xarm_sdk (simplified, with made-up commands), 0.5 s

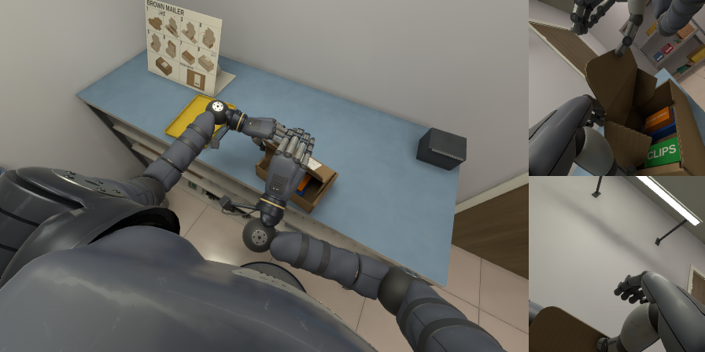R 420 106 1049, 96 2 -28, 28 0 96, 69, tips 15 5 124, 21 89 126, 4 89 125, -12 90 122, -28 92 108. L 502 170 910, 18 -56 -81, -4 82 -58, 76, tips 15 -1 122, 21 -92 126, 4 -91 125, -12 -93 122, -27 -94 108. Base. Head 26 60. Camera 109 29 1451, 45 22 -87, 44 -90 0
right.set_servo_cartesian([420.3, 106.4, 1049.3, 106.2, -0.2, 91.1])
right.set_gripper_position(614)
right.move_thumb(15.1, 4.7, 124.3)
right.move_index(21.0, 88.9, 125.6)
right.move_middle(4.1, 89.2, 125.5)
right.move_ring(-12.3, 90.1, 121.8)
right.move_little(-27.7, 91.6, 108.4)
left.set_servo_cartesian([501.5, 169.7, 910.5, -144.6, 7.1, -171.9])
left.set_gripper_position(672)
left.move_thumb(15.3, -0.7, 121.6)
left.move_index(21.3, -91.9, 125.5)
left.move_middle(3.7, -91.3, 125.3)
left.move_ring(-12.3, -92.6, 121.7)
left.move_little(-27.4, -93.7, 107.6)
base.move(0.0, 0.0, 0.0)
head.move(26.1, 60.0)

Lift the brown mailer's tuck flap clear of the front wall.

right.set_servo_cartesian([398.4, 112.5, 1009.5, 106.2, -0.1, 91.1])
right.set_gripper_position(599)
right.move_thumb(15.3, 5.8, 124.4)
right.move_index(21.1, 89.4, 125.4)
right.move_middle(4.1, 89.9, 125.4)
right.move_ring(-12.2, 90.3, 121.8)
right.move_little(-27.7, 91.5, 108.8)
left.set_servo_cartesian([500.2, 170.0, 903.3, -144.7, 6.7, -172.2])
left.set_gripper_position(732)
left.move_thumb(16.4, 8.3, 120.6)
left.move_index(21.0, -87.6, 126.0)
left.move_middle(3.7, -91.5, 125.3)
left.move_ring(-12.3, -92.1, 121.7)
left.move_little(-27.4, -93.8, 107.8)
